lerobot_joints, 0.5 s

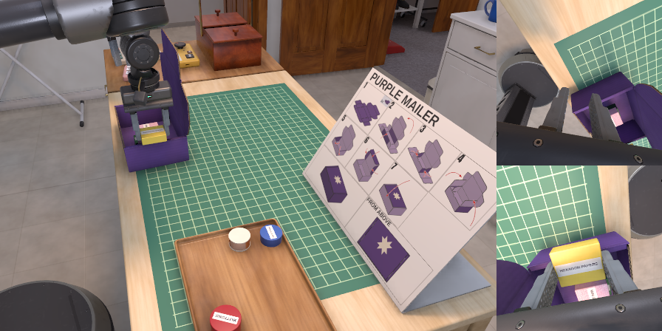R joints 99 19 -111 104 -70 4 97, 496 -141 102, 0 0 -100, -98 20 0, 58. L joints 100 34 -103 101 -70 12 19, 535 194 162, 0 -22 -98, 65 -74 17, 29. Torso joints 773. Base. Camera 259 -1010 624, 41 70 -58, 86 -50 0
{"right_j1.pos": 99.1, "right_j2.pos": 18.6, "right_j3.pos": -111.3, "right_j4.pos": 104.4, "right_j5.pos": -70.3, "right_j6.pos": 3.9, "right_j7.pos": 96.6, "right_grip.pos": 53, "left_j1.pos": 100.2, "left_j2.pos": 34.2, "left_j3.pos": -102.6, "left_j4.pos": 100.9, "left_j5.pos": -69.8, "left_j6.pos": 12.1, "left_j7.pos": 18.9, "left_grip.pos": 26, "t1.pos": 772.8, "forward.pos": 0.0, "left.pos": 0.0, "turn_left.pos": 0.0}

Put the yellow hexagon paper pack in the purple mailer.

{"right_j1.pos": 97.8, "right_j2.pos": -2.7, "right_j3.pos": -110.6, "right_j4.pos": 82.9, "right_j5.pos": -70.3, "right_j6.pos": 10.2, "right_j7.pos": 96.1, "right_grip.pos": 44, "left_j1.pos": 100.2, "left_j2.pos": 34.1, "left_j3.pos": -102.6, "left_j4.pos": 100.9, "left_j5.pos": -69.8, "left_j6.pos": 12.1, "left_j7.pos": 19.0, "left_grip.pos": 26, "t1.pos": 772.9, "forward.pos": 0.0, "left.pos": 0.0, "turn_left.pos": 0.0}
